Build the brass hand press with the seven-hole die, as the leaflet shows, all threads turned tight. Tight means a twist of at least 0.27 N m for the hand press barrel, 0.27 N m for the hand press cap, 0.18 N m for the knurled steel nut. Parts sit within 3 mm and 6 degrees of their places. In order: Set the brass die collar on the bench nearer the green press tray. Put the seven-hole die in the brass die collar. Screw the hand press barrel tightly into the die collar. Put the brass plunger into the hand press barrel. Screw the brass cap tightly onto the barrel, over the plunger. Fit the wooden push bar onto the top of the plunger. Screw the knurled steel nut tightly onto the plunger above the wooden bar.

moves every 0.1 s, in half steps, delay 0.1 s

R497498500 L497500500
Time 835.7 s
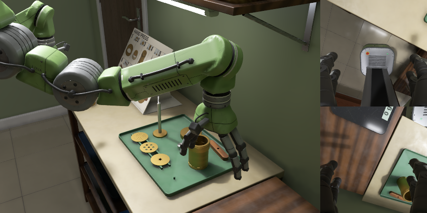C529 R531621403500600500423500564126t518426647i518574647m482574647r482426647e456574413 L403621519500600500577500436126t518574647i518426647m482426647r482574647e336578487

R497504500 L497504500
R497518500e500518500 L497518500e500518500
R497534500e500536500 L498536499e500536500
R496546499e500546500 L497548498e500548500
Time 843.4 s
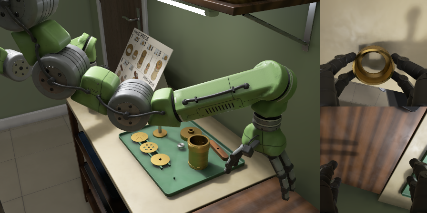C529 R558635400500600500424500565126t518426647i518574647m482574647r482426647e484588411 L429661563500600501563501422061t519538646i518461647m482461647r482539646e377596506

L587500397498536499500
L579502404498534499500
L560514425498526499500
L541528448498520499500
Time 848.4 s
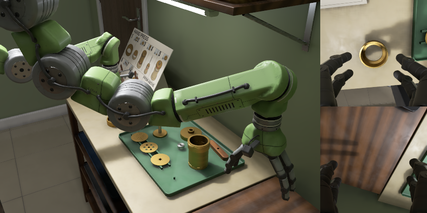C529 R558635400500600500424500565126t518426647i518574647m482574647r482426647e483588411 L453653535500600500532500405080t518548646i518452647m482452647r482548647e385594498

R470500535500486500500t500511500i500489500m500489500r500511500 L485504490516494477500t500507500i500492500m500493500r500507500
R452500559500478500500t500512500i500489500m500489500r500511500 L474508482526488462500
R436500577500472500500t500510499i500489499m500489499r500511499 L467508477535484449500
R426502592500466500500t500507500i500489500m500489500r500511500 L459512471542482437500
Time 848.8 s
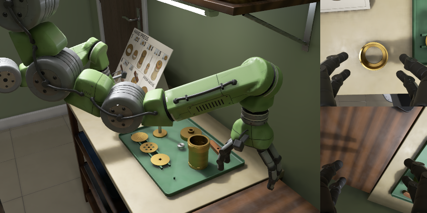C529 R550635411500600500416500554106t518439647i518561647m482561647r482439647e475592416 L450654532523595519540508409094t518555646i518445647m482445647r482555647e365601488

R424502595500464500500t500505500i500489500m500489500r500511500 L459512471545480429500
R432502587502468501500t500505500i500488500m500488500r500512500 L463510472538484431500r500501500
R445502572502474501500t500506500i500489498m500489498r500511498 L472508478531490441500
R455504561502476501500t500507500i500489494m500489494r500511494 L477510481525492449500
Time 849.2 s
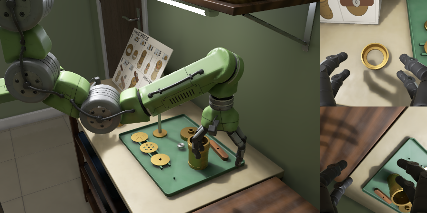C529 R536635429501600500406501533085t518446647i518547646m482547646r482453646e462596422 L444656528557568547555511417095t518555646i518444647m482445647r482555647e335604477

R456504560502476501500t500508500i500495497m500495497r500505497 L478510482523492453500
R449504567502476501500t500509498i500495494m500495494r500505494 L478510482522494454500
R444502573500474500500t500509494 L478512482521496456500
R438504581500470500500t500505496i500498499m500498499r500502499 L481510485519498459500
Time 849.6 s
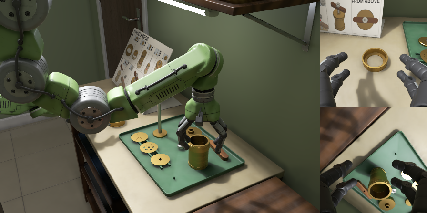C529 R525636443501600500401501515065t518457644i518538640m482538640r482462640e454597425 L440657525571539558562505422095t518555646i518444647m482445647r482555647e324605480

R430506593502466501500t500508501i500487496m500487496r500513496 L486508485517498465500
R422512602500462503500t500501499i500500499m500500499r500500499 L491504489513498475500
R415522604500460503500t500505499i500496499m500496499r500504499 L497500493508500486500
R413532600502458501500t500498498i500506501m500506501r500494501
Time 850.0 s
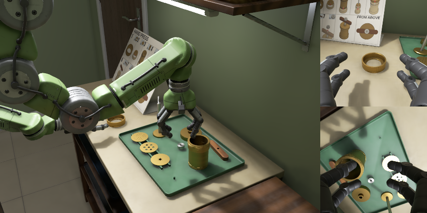C529 R512638461500600499400500492055t518462643i518533638m482533638r482467638e448598427 L438657523576521562563500422095t518555646i518444647m482445647r482555647e323606483

R409546592503458500500t500499497
R410556581502460501500t500499497i500504500m500504500r500496500
R421562564502466501500
R440560548502472501500
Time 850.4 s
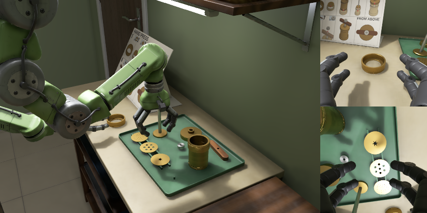C529 R492650480501600499408500461059t518462639i518538639m482538639r482462639e439604427 L438657523576519562563500422095t518555646i518444647m482445647r482555647e324606483

R463550528502480501500
R482538512502488501500
R495520504
R499506502503500500500
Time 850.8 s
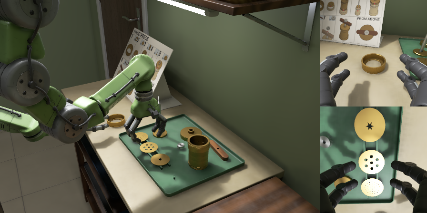C529 R486658485500600499412500452060t518462639i518538639m482538639r482462639e438606426 L438657523576520562563500422095t518555646i518444647m482445647r482555647e324606483

hold
R500498497
hold
hold
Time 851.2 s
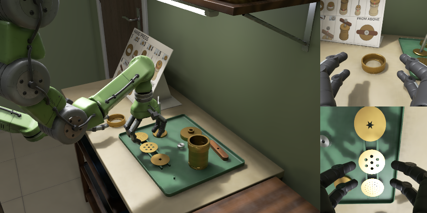C529 R487658485500600500412500452060t518462639i518538639m482538639r482462639e437606426 L438657523576520562563500422095t518555646i518444647m482445647r482555647e324606483

R500498497
hold
L500498497
hold
hold
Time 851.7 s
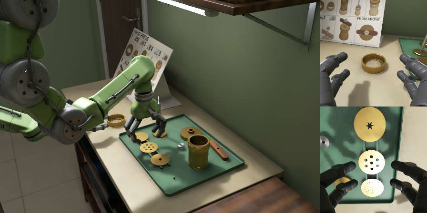C529 R487658484500600500412500452060t518462639i518538639m482538639r482462639e437606426 L438657522576520562563500422095t518555646i518444647m482445647r482555647e324606484

R504514498 L500500500
R508530499
R507538497
R504536498
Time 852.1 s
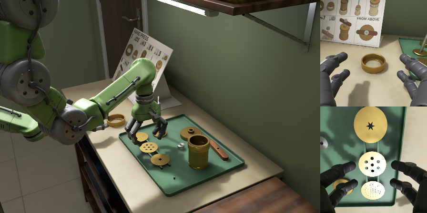C529 R488662484500600500412500453060t518462639i518538639m482538639r482462639e438607426 L438657523576520562563500422095t518555646i518444647m482445647r482555647e324606484

R501528498
R498522499
R498516499
R498514499
